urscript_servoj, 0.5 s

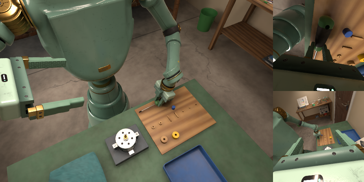R joints 67 51 -33 107 -81 91 -62, 415 -146 535, -3 91 -41, 100 2 -3, 110. L joints 6 37 -32 109 75 -98 -25, 319 209 33, -1 -25 -97, 100 0 -1, 26. Torso joints 436. Base. Camera 683 -125 820, -50 27 -82, 48 88 0
servoj([1.1616, 0.8944, -0.5747, 1.8595, -1.4134, 1.5959, -1.0842]) # right
rq_move(0) # right
servoj([0.1087, 0.6522, -0.5563, 1.8966, 1.3049, -1.7067, -0.4359]) # left
rq_move(194) # left
set_torso([0.436])
set_base([0.000, 0.000, 0.0000])

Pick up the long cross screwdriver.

servoj([0.1836, 0.7028, -0.6225, 2.1078, 1.2843, -1.8632, -0.3449]) # left
rq_move(254) # left
